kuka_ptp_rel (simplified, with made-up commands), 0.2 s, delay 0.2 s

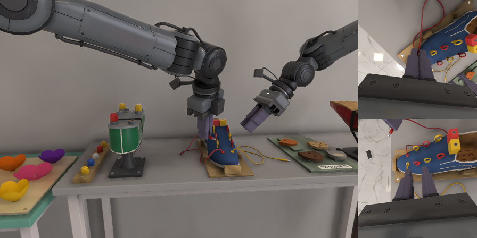R joints 23 34 -58 79 -51 -1 -172, 364 -70 117, -6 69 -72, 100 8 0, 20. L joints 4 28 -64 103 5 -69 -71, 314 69 115, 33 -4 -94, 68 -69 27, 6. Torso joints 654. Base. Camera -310 172 311, 97 -5 -24, -6 -100 -2

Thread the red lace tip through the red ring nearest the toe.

L: PTP_REL {A1 8.23, A2 -5.97, A3 -13.95, A4 -5.91, A5 15.86, A6 -6.24, A7 6.81}
L: GRIP(0.5)
